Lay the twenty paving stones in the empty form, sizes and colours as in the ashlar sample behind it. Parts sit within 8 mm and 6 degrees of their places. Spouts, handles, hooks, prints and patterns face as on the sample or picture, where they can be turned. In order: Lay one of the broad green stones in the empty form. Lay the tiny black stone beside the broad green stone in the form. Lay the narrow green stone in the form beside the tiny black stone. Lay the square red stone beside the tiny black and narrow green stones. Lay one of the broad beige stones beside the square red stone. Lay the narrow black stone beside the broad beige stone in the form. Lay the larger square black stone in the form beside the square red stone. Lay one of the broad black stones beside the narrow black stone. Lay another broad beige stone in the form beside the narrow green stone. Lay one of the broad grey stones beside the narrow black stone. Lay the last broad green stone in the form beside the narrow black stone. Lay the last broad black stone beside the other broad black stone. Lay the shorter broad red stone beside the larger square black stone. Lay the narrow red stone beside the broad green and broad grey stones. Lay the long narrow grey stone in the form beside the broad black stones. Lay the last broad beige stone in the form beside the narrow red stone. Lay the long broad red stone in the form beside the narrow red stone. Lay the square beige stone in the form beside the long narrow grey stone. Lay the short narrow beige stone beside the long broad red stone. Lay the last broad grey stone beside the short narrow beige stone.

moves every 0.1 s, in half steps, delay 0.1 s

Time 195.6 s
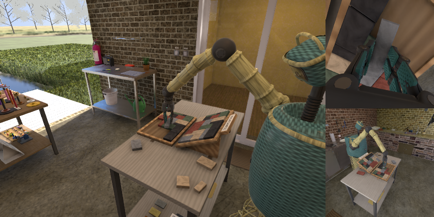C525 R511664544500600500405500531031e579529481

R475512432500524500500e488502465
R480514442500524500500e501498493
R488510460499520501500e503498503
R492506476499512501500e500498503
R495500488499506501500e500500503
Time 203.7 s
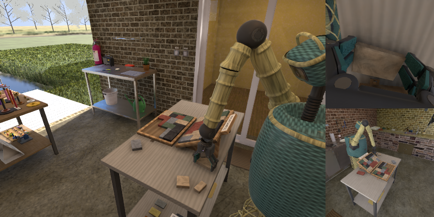C525 R560682447503600504426500567098e595510450

R493452493
R481434488500498500500
R456424493
R432424504501496499500e536484535
R415440520e510498543
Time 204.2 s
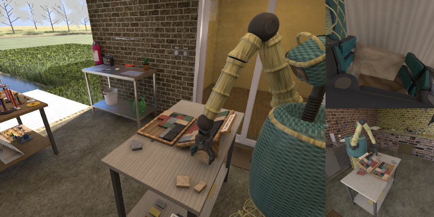C525 R553666445503600504425499566098e607503453

R409460539500496500500e487512542
R409478550e471520544
R414490557500496500500e464526543
R420498565500496500500e463530542
R425500569501496501500e466530544
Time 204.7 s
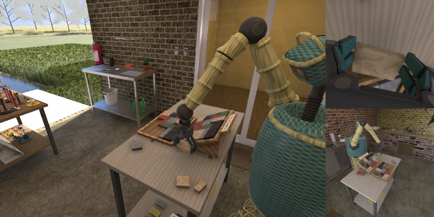C525 R529658458504600503423501563098e603507466

R431500575e469530547
R435498579501496501500
R440498583
R444498587501496501500e480532552
R450500589501496501500e483532555
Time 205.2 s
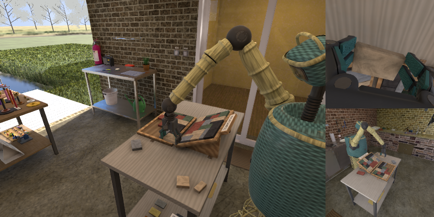C525 R510658479504600504421501561098e594515480

R454500593501496501500e485532553
R459498594501496501500e489532554
R463498596501496501500
R469500598
R473504599501496501500
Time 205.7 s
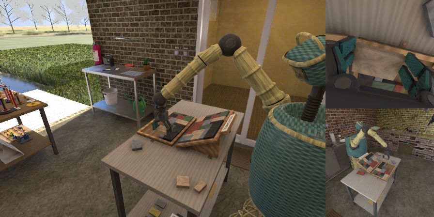C525 R498658505503600504418501558098e590525496

R479516599e492542557
R483530597501496501500
R488544591
R492548578501498501500
R496536553501496501500
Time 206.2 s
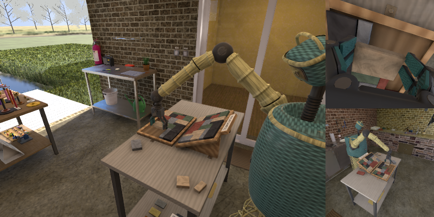C525 R493667532503600504417500555098e588537511

R497520530
R499508513
R500500503501500499500
hold
hold
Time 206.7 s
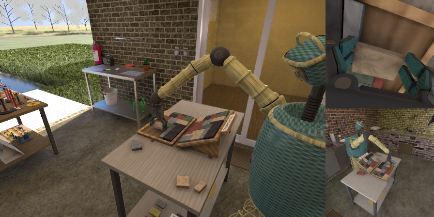C525 R493671538503600504416500554098e586542516

hold
hold
R500496497
R501496496
hold
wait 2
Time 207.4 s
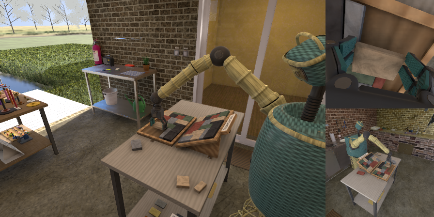C525 R493671538503600504416500554098e586542515

R497502500e500506506
R497508500
R500514500
R503516500
R508514500
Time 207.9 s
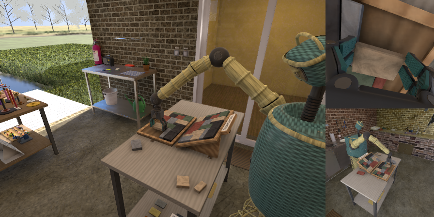C525 R492674538503600504416500554098e585544516

R514510502
R513504501
hold
R500498497
R497502497500500500510
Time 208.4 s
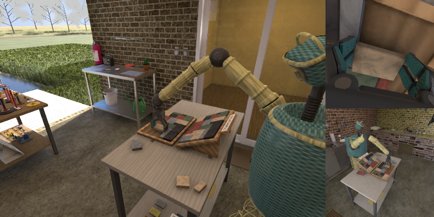C525 R495676538503600504416500554098e585544517

hold
hold
hold
hold
R500500500500500500492
hold
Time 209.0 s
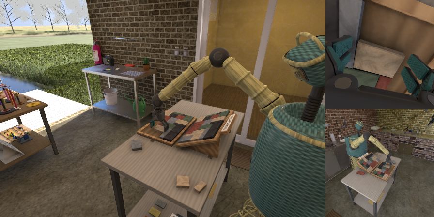C525 R494677538503600504416500554108e585544517

hold
hold
hold
R501490499
R503478500500500500479
R509464508500504500500
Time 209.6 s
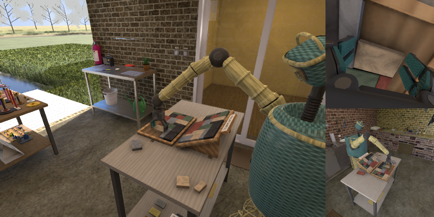C525 R494676538503600504416500554100e585544517

R519462517500510500500e526478507
R536472535500516500500e536480516
R554484551500522500500
R570494565497524500500
R578496572499524501500e553484534
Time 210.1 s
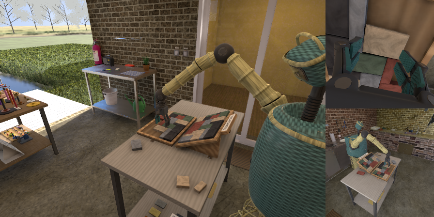C525 R502668546503600504423500564079e593538519

R584500575500524500500e556486534
R583500572500524500500e554488530
R583498569500524500500e554488527
R587498567500524500500e554488527
R589498566500526500500e555488525
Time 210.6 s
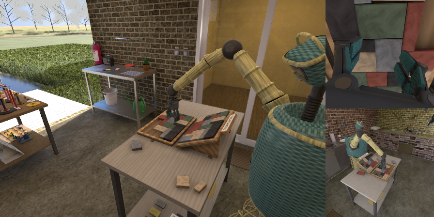C525 R524668566502600502439500579079e609534528

R589500563500526500500
R590500561500524500500
R591500557500524500500e558492519
R595498556500524500500e561492519
R598498553500524500500e559490515
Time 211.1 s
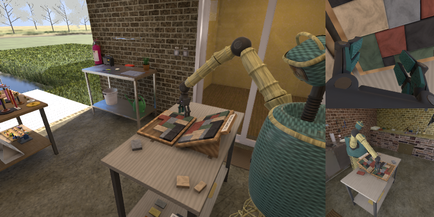C525 R549668583502600501460500592079e625531535

R599498545500524500500e557488511
R600500538500524500500e558488507
R602498532500524500500e560486502
R606498528500524500500e559484499
R607498515500524500500e559480494
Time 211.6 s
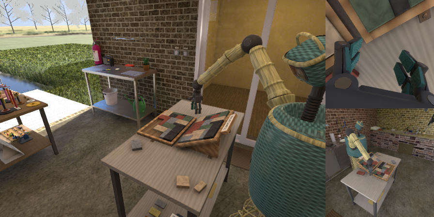C525 R577668596501600500482500598079e642528538

R608500502501524499500e559478488
R607498488501526499500e556474480
R606498474500526500500e552470472
R601498459500524500500e543466464
R593500444500524497500e534464458
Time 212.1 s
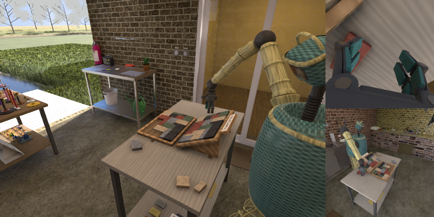C525 R606669596499600500506500600079e659522534

R584506430500524497500e519464455
R575514422499524499500e489462450
R562518424499524499500
R548520431500522497500e468476466
R532514449500518497500e465484477
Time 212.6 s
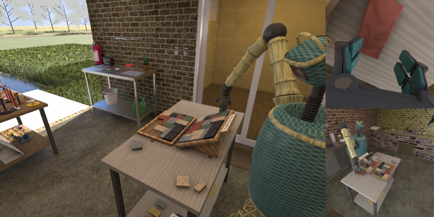C525 R629671578499600500529500596079e663512522

R518508468499512499500e474490484
R506504484500506500500
R501502496
hold
hold
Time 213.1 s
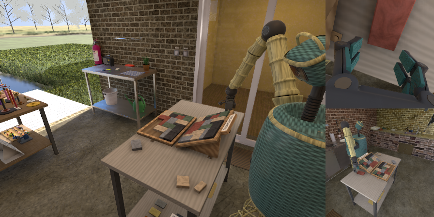C525 R634674570500600500538500592079e658510518

hold
hold
hold
R499500501
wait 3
R499512499
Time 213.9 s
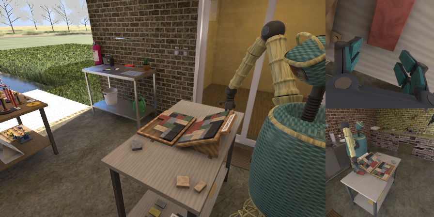C525 R634674571500600500538500592079e657510519

R499526499
R497532500
R499528499
R500520497
R499510499
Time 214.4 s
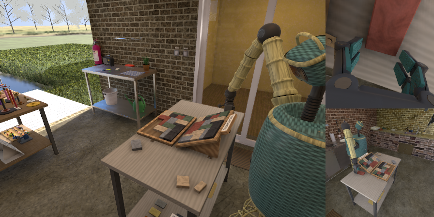C525 R633680571500600500538500592079e654514523

R500504500
hold
R500500500500502500482
hold
hold
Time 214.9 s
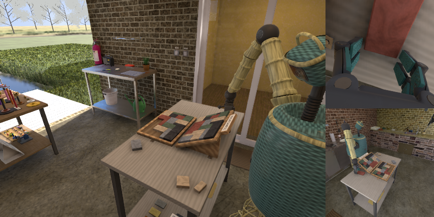C525 R633682571500600500539500592079e654515525

hold
hold
hold
R503498500500500500494
R509496502
R516496506
